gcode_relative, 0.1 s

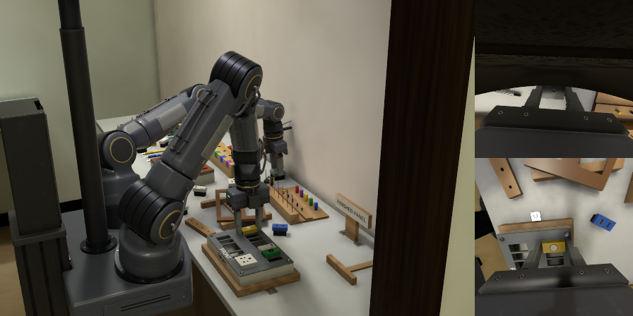R 378 -4 826, 0 0 -100, 100 0 0, 49. L 678 401 794, 10 -1 -99, -5 -100 0, 43. Base. Camera -200 -1285 1576, 37 86 -36, 92 -40 -2

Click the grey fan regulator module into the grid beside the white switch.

T1 G91 G1 X-0.3 Y0.3 Z0.8 A0.0 B0.0 C0.0 S54.0
T2 G91 G1 X0.2 Y0.4 Z1.0 A0.0 B0.0 C0.0 S33.1
